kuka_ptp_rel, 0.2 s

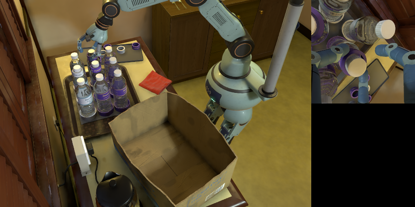R joints 17 32 69 3 45 58, 684 -201 217, 49 -13 -86, 17 -96 24, 49, tips 0 -34 146, 26 15 145, -29 17 146. Torso joints 316. Base. Camera 847 907 1021, -28 -62 -73, -91 41 0

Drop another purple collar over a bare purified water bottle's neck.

PTP_REL {A1 0.00, A2 0.06, A3 -0.08, A4 -0.01, A5 0.03, A6 0.01}
GRIP(46.1)
